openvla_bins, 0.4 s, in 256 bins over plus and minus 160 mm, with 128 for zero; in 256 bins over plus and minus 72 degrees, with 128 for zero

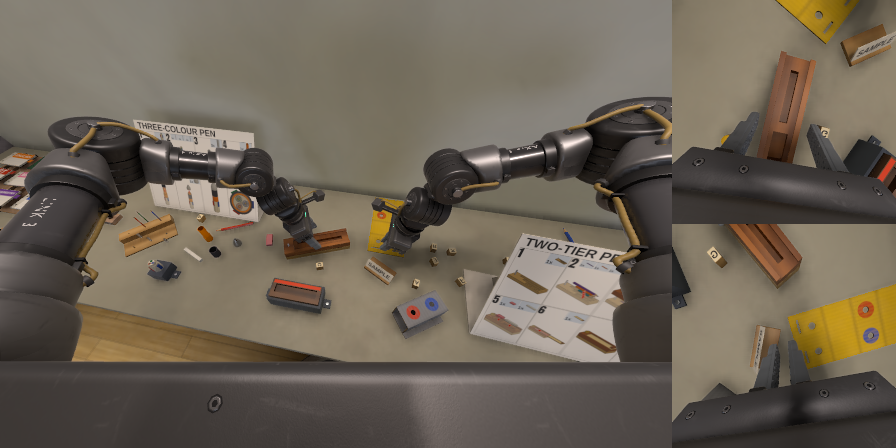R 143 57 650, -23 45 86, 28 -82 50, 14. L -67 36 700, 36 49 80, 22 78 -58, 68. Base. Head 0 54. Camera 657, 0 -59 -81

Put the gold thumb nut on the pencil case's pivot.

128 128 128 128 128 128 32 120 116 126 119 111 111 120 128 128 128 128 128
